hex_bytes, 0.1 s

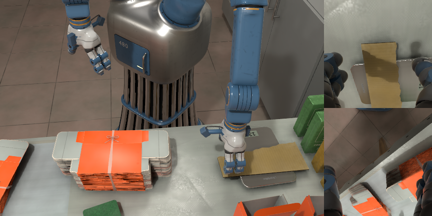R -223 610 824, 0 100 0, 78 0 -62, 115, tips 0 -72 116, 15 70 117, -15 70 117. L 202 763 585, 0 100 0, -11 0 99, 94, tips 0 59 116, 15 -58 118, -15 -58 118. Camera 862, 1 71 71, 100 -1 0

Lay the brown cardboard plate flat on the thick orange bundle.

8008008008008008000008008008008008008008008008007EC7FF8428008008002DF800800800800800800800800800
